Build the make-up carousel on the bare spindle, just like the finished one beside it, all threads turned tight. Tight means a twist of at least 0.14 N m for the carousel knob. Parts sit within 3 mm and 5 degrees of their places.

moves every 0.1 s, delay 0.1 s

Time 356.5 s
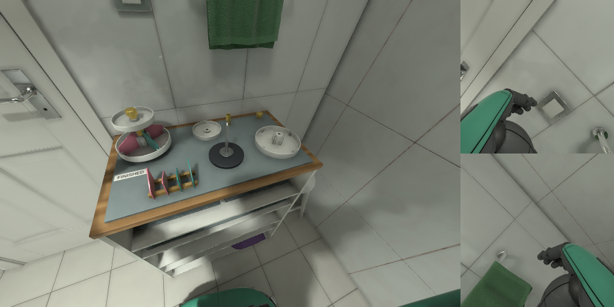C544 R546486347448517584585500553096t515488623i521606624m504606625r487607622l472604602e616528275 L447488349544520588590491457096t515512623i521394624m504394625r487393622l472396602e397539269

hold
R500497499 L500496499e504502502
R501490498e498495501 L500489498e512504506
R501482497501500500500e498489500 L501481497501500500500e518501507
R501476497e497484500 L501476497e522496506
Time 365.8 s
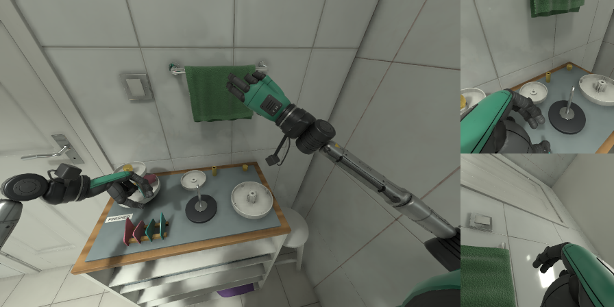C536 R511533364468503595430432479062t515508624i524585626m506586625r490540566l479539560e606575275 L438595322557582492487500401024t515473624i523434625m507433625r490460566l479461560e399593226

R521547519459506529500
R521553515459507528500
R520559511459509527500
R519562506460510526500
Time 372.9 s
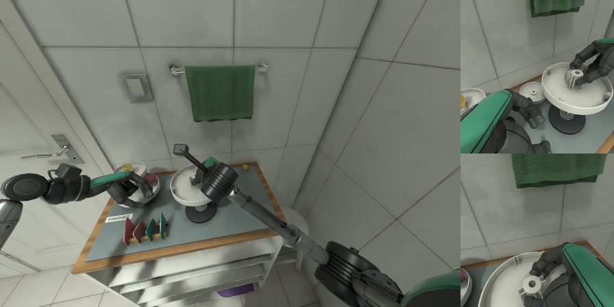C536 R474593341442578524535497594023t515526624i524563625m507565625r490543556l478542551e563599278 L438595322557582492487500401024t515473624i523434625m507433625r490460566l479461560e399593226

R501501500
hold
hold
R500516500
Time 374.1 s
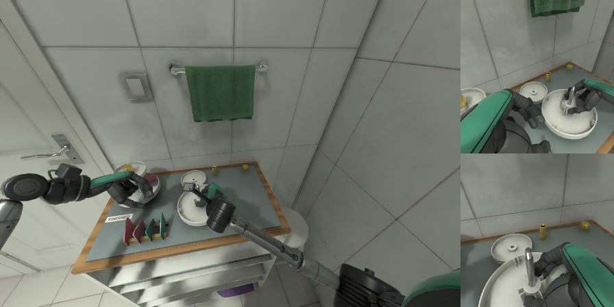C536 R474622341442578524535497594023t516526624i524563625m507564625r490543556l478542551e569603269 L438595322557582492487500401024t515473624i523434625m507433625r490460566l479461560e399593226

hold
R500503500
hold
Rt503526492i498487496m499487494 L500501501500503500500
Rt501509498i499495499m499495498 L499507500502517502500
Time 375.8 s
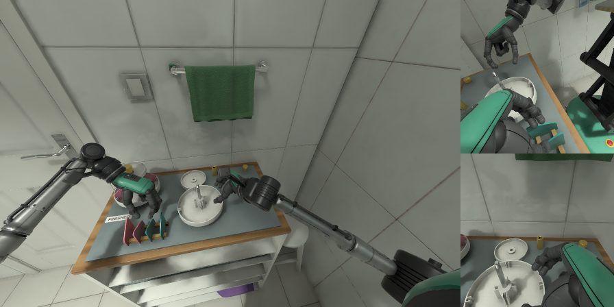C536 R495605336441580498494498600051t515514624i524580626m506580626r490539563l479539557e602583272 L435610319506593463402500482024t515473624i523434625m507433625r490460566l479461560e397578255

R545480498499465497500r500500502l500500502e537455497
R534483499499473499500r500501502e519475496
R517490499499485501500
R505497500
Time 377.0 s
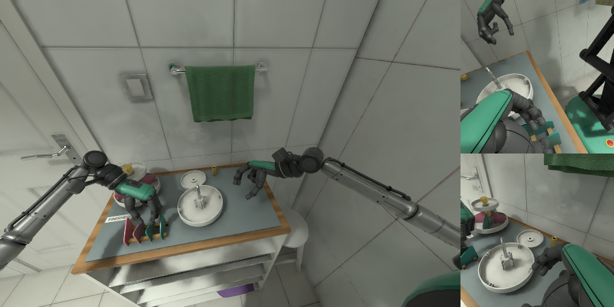C536 R512598334449582472452500588051t515514624i524580626m506580626r490540566l479539559e612570271 L436616316507593463402500481014t515468624i523438625m507439626r490460566l479461560e396581251

L501513495t500496500i500505500m500506500
L501510496t500496500i500505500m500506500
L501507497t500496500i500505500m500506500
Lt500496500i500505500
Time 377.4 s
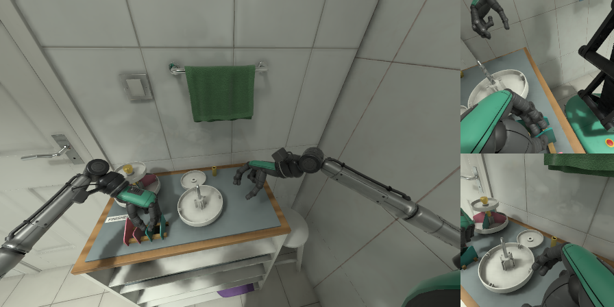C536 R512598334449582472452500588051t515514624i524580626m506580626r490540566l479539559e612570271 L436621315507593463402500481002t515463624i524445626m507446626r490460566l479461560e396582249

Lt500499500i500504500m499501499
Lt500496498i500501499m499503498r500500499l500500499
Lt500493497i499502498m499504497r500500497l500500497
Lm500504498
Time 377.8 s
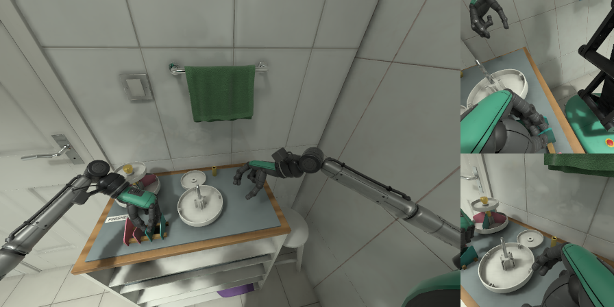C536 R512598334449582472452500588051t515514624i524580626m506580626r490540566l479539559e612570271 L436621314507593463402500481000t515462624i524447625m506448625r490460565l479461558e396582249

Lt501493498r500500497l501500497
Lm500504499r500500497
Ll500500498
L500497500t500493498m499505498r500500497l500500498
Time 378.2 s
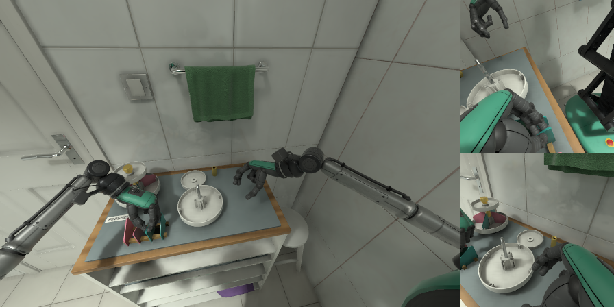C536 R512598334449582472452500588051t515514624i524580626m506580626r490540566l479539559e612570271 L436621314507593463402500481000t515462624i523447625m507447626r490460561l479461555e396582249

L500482499
L500464500r500499498l500499498
L502454504500499499500
L507454509500498499500e496485515
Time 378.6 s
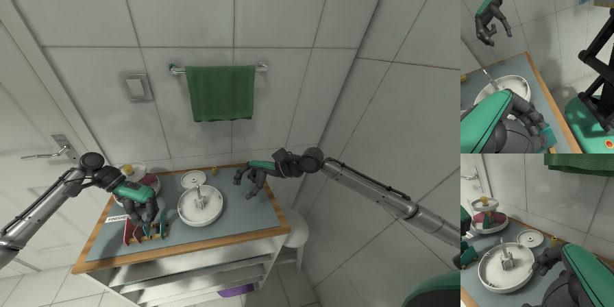C536 R512598334449582472452500588051t515514624i524580626m506580626r490540566l479539559e612570271 L437609315508593464402500480000t515462624i523446625m506448625r490460559l478460553e395580251

L518460522500495499500i500503499r500499499l500499499e502483524
L527470535500493499500e512486532
L533481543500492498500e523491536
L536491546500491498500e529493535
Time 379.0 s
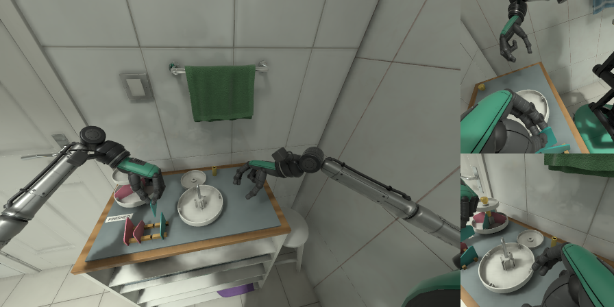C536 R512598334449582472452500588051t515514624i524580626m506580626r490540566l479539559e612570271 L446596327512593464404502472000t515462624i524447625m506448625r490459558l478459552e399574263

L537498547501491498500
L537503547502491498500
L536509546502491498500
L535515540501492499500
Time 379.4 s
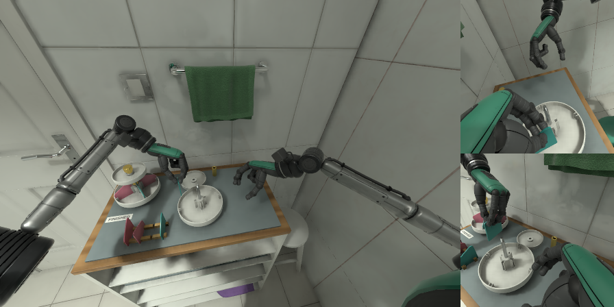C536 R512598334449582472452500588051t515514624i524580626m506580626r490540566l479539559e612570271 L461596347519592467408505460000t515462624i524447625m506448625r490459558l478459552e413570276

L527516518501494499500
L518513496
L508508489
hold
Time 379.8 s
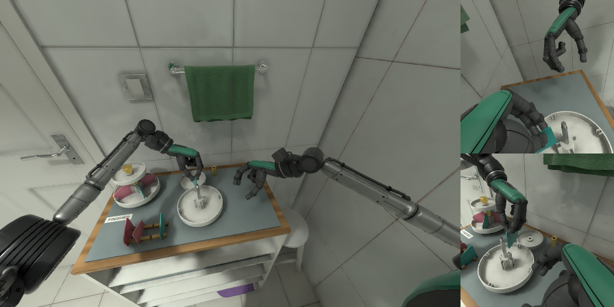C536 R512598334449582472452500588051t515514624i524580626m506580626r490540566l479539559e612570271 L470601350521592468410505456000t515462624i524447625m506448625r490459558l478459552e417572277

hold
hold
hold
hold
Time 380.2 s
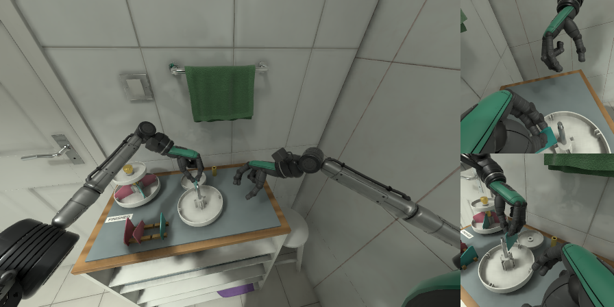C536 R512598334449582472452500588051t515514624i524580626m506580626r490540566l479539559e612570271 L470602349521592468411506456000t515462624i524447625m506448625r490459558l478459552e417573277

L500503500502505501500
L501505501504508502500
L501506502504507502500
L500505501
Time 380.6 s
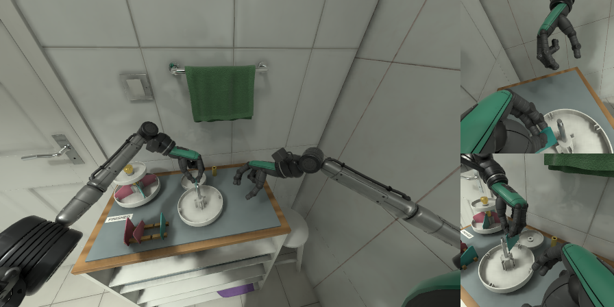C536 R512598334449582472452500588051t515514624i524580626m506580626r490540566l479539559e612570271 L470603350517594471407505463000t515462624i524447625m506448625r490459558l478459552e419572278

L500507500
L500508499
L500509499
L501508499
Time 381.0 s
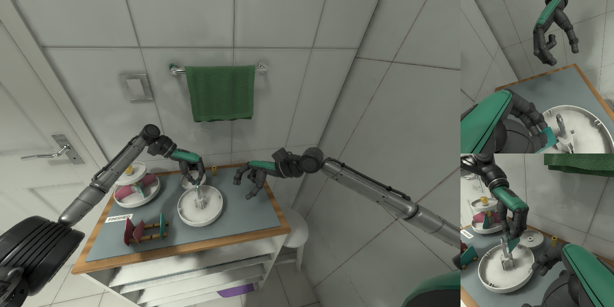C536 R512598334449582472452500588051t515514624i524580626m506580626r490540566l479539559e612570271 L470607350517594471407505464000t515462624i524447625m506448625r490459558l478459552e419573278

L501505500
hold
hold
hold
L500501498500499500500
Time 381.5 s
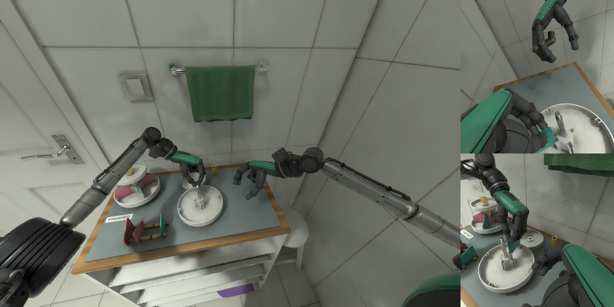C536 R512598334449582472452500588051t515514624i524580626m506580626r490540566l479539559e612570271 L470608350517594471407505464000t515462624i524447625m506448625r490459558l478459552e420573278

L500502497500497500500
L500504497
L500505499
L500507500
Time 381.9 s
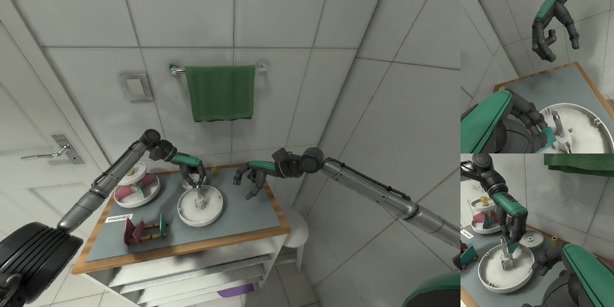C536 R512598334449582472452500588051t515514624i524580626m506580626r490540566l479539559e612570271 L470610349518594471408505461000t515462624i524447625m506448625r490459558l478459552e419575276

L500509500
L500510500
L499510500
L499508500
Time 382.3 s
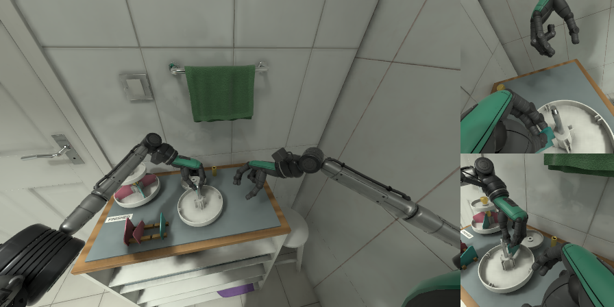C536 R512598334449582472452500588051t515514624i524580626m506580626r490540566l479539559e612570271 L470614349518594471408505461000t515462624i524447625m506448625r490459558l478459552e419576276

L500506500
hold
hold
hold
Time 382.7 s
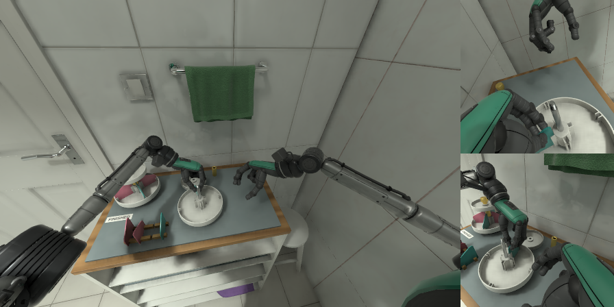C536 R512598334449582472452500588051t515514624i524580626m506580626r490540566l479539559e612570271 L470615349518594471408505461000t515462624i524447625m506448625r490459558l478459552e420576276

L500501501t500497499i499502500m500502499
Lt501500500i500501500m500501500
L500500500t500501500i500499500m500499500
L500497500t500501500i500498500m500498500
L498484502t499502500i500497500m500497500
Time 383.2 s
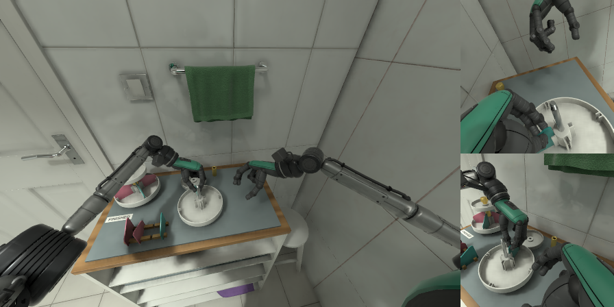C536 R512598334449582472452500588051t515514624i524580626m506580626r490540566l479539559e612570271 L470615349517594471408505461002t516463624i524446625m506447626r490459558l478459552e420576276

L495469502t499503500i500497500m500497500
L484459495500502500500t500508500i500491500m500489500r500500502l500500502
L472459484499504500500t500508500i500491500m500489500r500501504
L461468473498506501500i500492500l501502504
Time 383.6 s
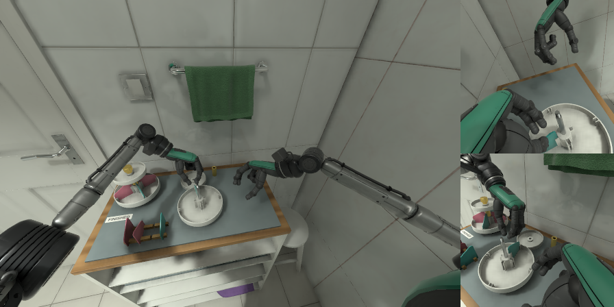C536 R512598334449582472452500588051t515514624i524580626m506580626r490540566l479539559e612570271 L464600347517594471407505464017t515470624i524438625m506437625r490459560l478459554e415572276

L455481465498506501500l500501503
L452492461498507501500r500500502l500500503
L451499460497507501500r500500502l500500502
L452508460497507501500r500500502
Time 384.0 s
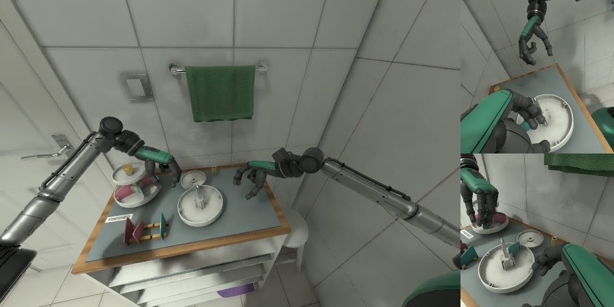C536 R512598334449582472452500588051t515514624i524580626m506580626r490540566l479539559e612570271 L445595333512594468404503472023t515473624i524434625m506434626r490460563l478460557e402573266

L454518462497507501500r500500502l500500501e471499467
L459532467497507502500r500500502l500500501e474497470
L466539474498506502500r500500502e483500476
L481529484498504501500l501501501e493503486
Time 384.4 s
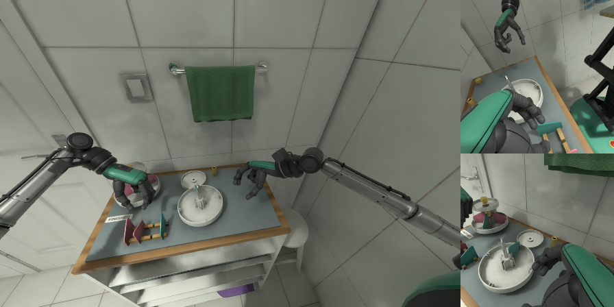C536 R512598334449582472452500588051t515514624i524580626m506580626r490540566l479539559e612570271 L428607319507593464402500480024t515473624i524434625m506434626r490460565l478460559e392574253

L493511494
hold
L501500500500500500500
hold
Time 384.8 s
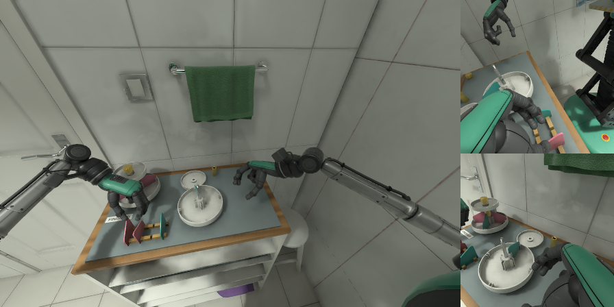C536 R512598334449582472452500588051t515514624i524580626m506580626r490540566l479539559e612570271 L426610317507593463402500482024t515473624i524434625m506434626r490460566l479461559e391574252

hold
L500507497t500495500i500504500m500506499
L501514495500499500500
L501518493i500504500m500505500
L501517493500499500500t500496500i500504500m500504500
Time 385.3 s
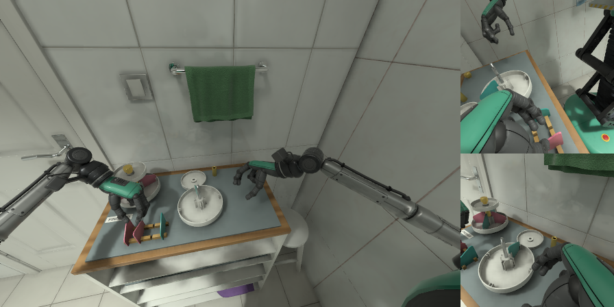C536 R512598334449582472452500588051t515514624i524580626m506580626r490540566l479539559e612570271 L427613316507593463402500481015t515469624i524437625m506439625r490460566l479461559e391575250

L501516493t500496500i500504500m500504500
L501513494t500496500i500504500m500505500
L501509496t500496500i500504500m500504500
L501507498t500496500i500504500m500505500
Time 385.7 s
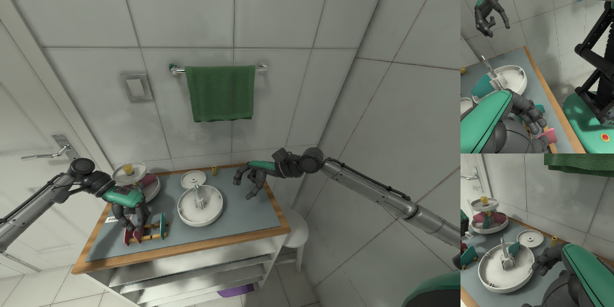C536 R512598334449582472452500588051t515514624i524580626m506580626r490540566l479539559e612570271 L427620313507593463402500481006t515464624i524442625m506444625r490460566l479461559e391577247

Lt500496500i500505500m500505500
Li500505500m501500500
Lt499501500i500505500m500499500
L500500499t500495498i499501499m500503498
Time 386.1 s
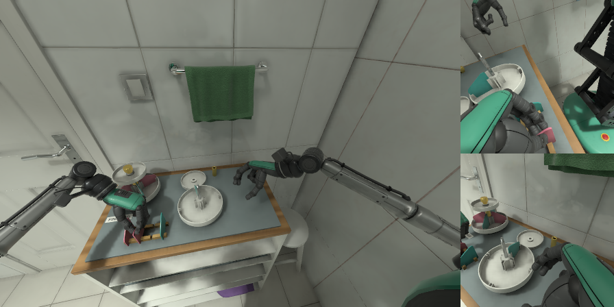C536 R512598334449582472452500588051t515514624i524580626m506580626r490540566l479539559e612570271 L427621313507593463402500481001t516462625i524447626m507446626r490460566l479461559e391577247

Lt500491497i499501498m499505498r500500497l500500497
Lt501491497
Li499502499r500500497
Lr500500497l501499498
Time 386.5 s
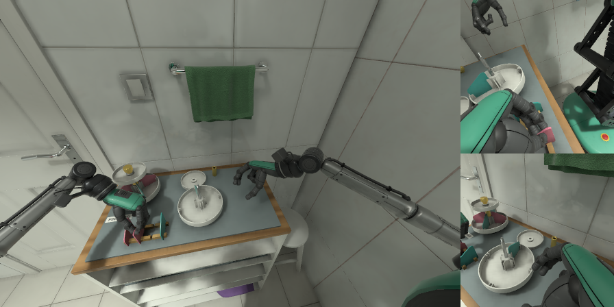C536 R512598334449582472452500588051t515514624i524580626m506580626r490540566l479539559e612570271 L427621313507593463402500481000t515461624i524446625m506447625r490460563l479461557e391577247

L500497500i499503499l501499498
L500482500m500505498r500500497l500499498
L500465500500499500500
L504457503500492500500r499499498l500500498
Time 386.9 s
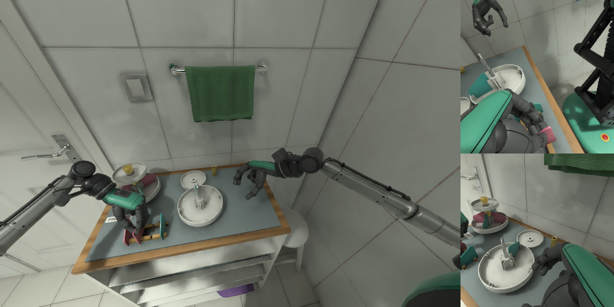C536 R512598334449582472452500588051t515514624i524580626m506580626r490540566l479539559e612570271 L427616313507593463402500481000t515461624i523446625m506447625r491460560l479460554e390576247

L510462506500484499500
L517476512501471499500
L523489516501460499500t500493498r500499499l500499499
L526496518501455498500
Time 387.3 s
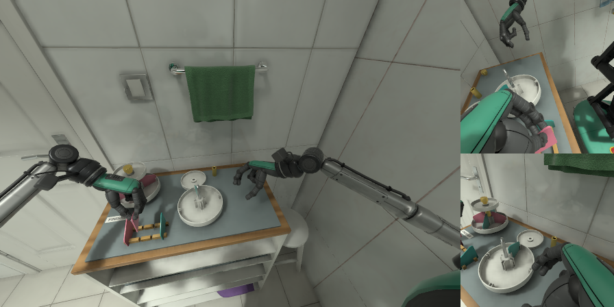C536 R512598334449582472452500588051t515514624i524580626m506580626r490540566l479539559e612570271 L432603317518593468412500453000t516461624i523446625m506448625r490459559l479460553e387574241

L527497518501453498500e490498473
L528498518501453499500e492498479
L529498517502453499500e498503487
L530498517502453499500e508513498
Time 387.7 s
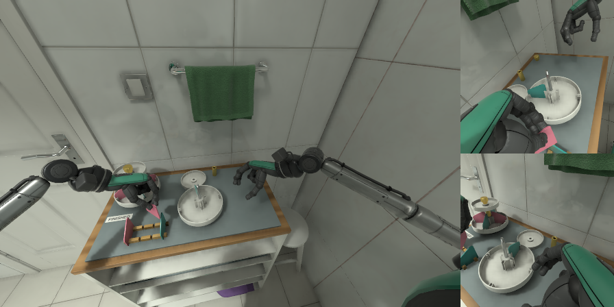C536 R512598334449582472452500588051t515514624i524580626m506580626r490540566l479539559e612570271 L444602325534593486459502409000t515461624i523446625m506448625r490458558l478459552e385574233

L531497518502453499500e520524510
L532497519503453500500
L532497520503456500500
L530500517502470500500
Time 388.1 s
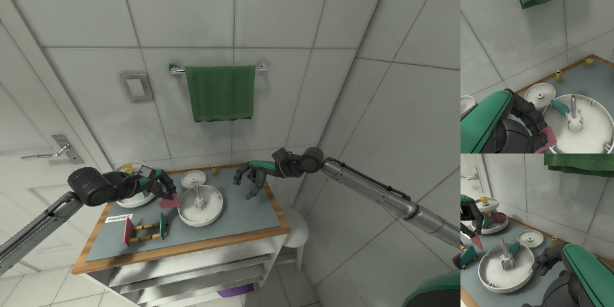C536 R512598334449582472452500588051t515514624i524580626m506580626r490540566l479539559e612570271 L457601333536593512523504403000t515461624i523446625m506448625r490458558l478459552e396586241

L525503512501486500500
L514504506
L505502502
L500501500500500501500
